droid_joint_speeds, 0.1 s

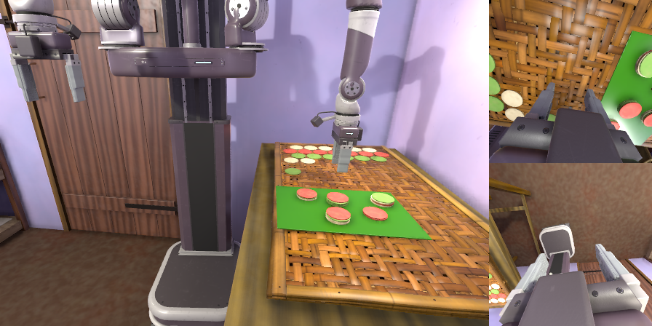R joints 7 16 21 124 0 19 -7, 347 -223 302, 0 0 -100, 0 -100 0, 94. L joints 67 50 39 91 5 -1 13, 180 476 86, 0 0 -100, 100 -7 0, 60. Torso joints 840. Base. Camera 924 198 377, -93 -1 -37, -2 100 1

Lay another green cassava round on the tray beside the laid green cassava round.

[0.00, 0.00, 0.00, 0.00, 0.00, 0.00, 0.00, 0.00, -0.43, 0.32, -0.34, -0.58, 0.11, 0.61, 0.32, 0.37, 0.000, 0.000, 0.000, 0.00]
